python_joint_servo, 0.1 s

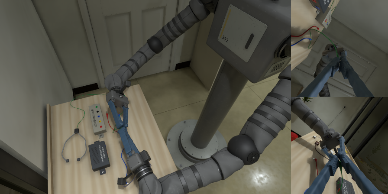R joints 39 21 -45 68 -61 56 -156, 636 30 129, 23 97 3, 67 -18 72, 6. L joints 46 18 -34 44 -81 97 -15, 643 57 124, 2 -100 3, 39 3 92, 1. Camera 723 413 784, -28 -56 -78, -89 45 0
right.servo_j([0.679, 0.367, -0.780, 1.191, -1.064, 0.983, -2.717])
right.gripper.move(0.006)
left.servo_j([0.803, 0.310, -0.585, 0.769, -1.412, 1.687, -0.261])
left.gripper.move(0.001)

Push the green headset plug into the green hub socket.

right.servo_j([0.678, 0.365, -0.778, 1.189, -1.063, 0.982, -2.720])
right.gripper.move(0.000)
left.servo_j([0.802, 0.309, -0.584, 0.770, -1.411, 1.688, -0.261])
left.gripper.move(0.016)
